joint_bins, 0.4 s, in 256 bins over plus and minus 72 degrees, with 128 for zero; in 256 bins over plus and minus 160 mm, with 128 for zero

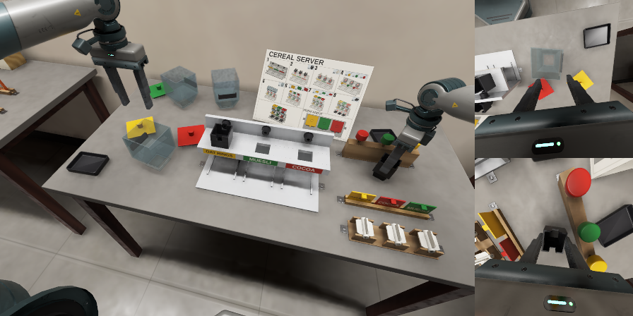R joints 89 39 -105 72 -86 75 -29, 719 -340 63, 0 0 -100, 87 -49 0, 54. L joints 99 60 -93 91 -86 95 32, 620 451 233, 0 0 -100, -1 100 0, 66. Torso joints 651. Base. Camera 132 20 634, 64 16 -75, 24 -97 0

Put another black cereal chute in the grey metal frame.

131 129 129 132 129 131 133 87 128 128 128 128 128 128 128 132 128 128 128 128
